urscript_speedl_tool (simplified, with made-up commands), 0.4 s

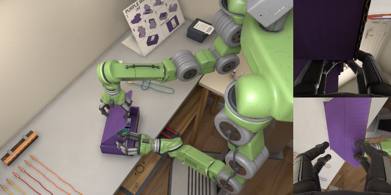R -132 1015 655, 0 100 0, 99 0 -11, 60, tips 19 -38 147, 18 38 146, -18 37 146, -18 -38 147. L -129 1151 577, -100 -5 7, -7 3 -100, 0, tips 18 7 147, 18 -6 146, -18 -8 146, -18 5 147. Base. Camera 2043, 0 81 58, 100 0 0

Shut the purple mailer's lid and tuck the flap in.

right: speedl(in_tool([0.001, 0.037, 0.076, -0.16, 0.01, 0.00]), a=5)
right: rq_move(132)
right: set_thumb([0.000, 0.000, 0.000])
right: set_index([0.000, 0.000, 0.000])
right: set_middle([0.000, 0.003, 0.000])
right: set_ring([0.000, 0.000, 0.000])
left: speedl(in_tool([0.001, 0.000, 0.000, 0.00, 0.00, 0.00]), a=5)
left: rq_move(255)
left: set_thumb([0.000, 0.000, 0.000])
left: set_index([0.000, 0.000, 0.000])
left: set_middle([0.000, 0.000, 0.000])
left: set_ring([0.000, 0.003, 0.002])
set_base([0.000, 0.000, 0.000])
